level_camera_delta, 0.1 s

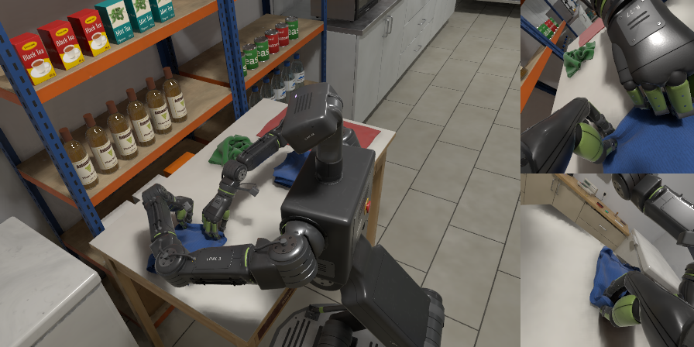R -237 1032 933, -8 99 -10, -63 -13 -76, 4, tips 14 42 124, 22 61 125, 5 61 125, -12 57 122, -28 58 110. L -359 1034 993, -4 100 -7, -41 -9 -91, 3, tips 15 -29 124, 21 -46 124, 7 -48 125, -12 -48 122, -28 -49 109. Base. Camera 1872, -6 64 77, 100 10 0

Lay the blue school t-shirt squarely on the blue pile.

R502505501501500499496t506533482i499481493m500491496r500496498l500500500 L500504500500500500497t504464485i498518491m498511495r500500500l500500500 B500500500
